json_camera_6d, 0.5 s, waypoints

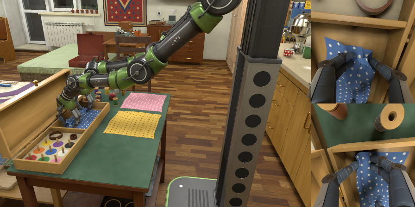R -406 25 1324, -2 91 42, 99 8 -13, 25, tips 0 -19 144, 12 24 147, -12 24 147. L -427 101 1163, -1 91 41, -99 -7 13, 35, tips 0 24 145, 12 -28 147, -12 -28 147. Base. Camera 1371, 1 -91 -42
{"right": {"position": [-0.406, 0.025, 1.324], "rotation": [0.150, -0.413, 0.898, 0.988, 0.084, -0.127], "gripper": 0.025, "thumb": [0.000, -0.019, 0.144], "index": [0.012, 0.024, 0.147], "middle": [-0.012, 0.024, 0.147]}, "left": {"position": [-0.427, 0.101, 1.163], "rotation": [-0.151, 0.408, -0.900, -0.988, -0.073, 0.133], "gripper": 0.035, "thumb": [0.000, 0.024, 0.145], "index": [0.012, -0.028, 0.147], "middle": [-0.012, -0.028, 0.147]}, "base": [0.000, 0.000, 0.000]}

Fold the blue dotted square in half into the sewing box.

{"right": {"position": [-0.405, 0.029, 1.327], "rotation": [0.151, -0.413, 0.898, 0.989, 0.056, -0.140], "gripper": 0.009, "thumb": [0.000, -0.011, 0.146], "index": [0.012, 0.015, 0.147], "middle": [-0.012, 0.013, 0.147]}, "left": {"position": [-0.427, 0.105, 1.164], "rotation": [-0.151, 0.408, -0.901, -0.988, -0.060, 0.139], "gripper": 0.018, "thumb": [0.000, 0.015, 0.146], "index": [0.012, -0.019, 0.147], "middle": [-0.012, -0.019, 0.147]}, "base": [0.000, 0.000, 0.000]}
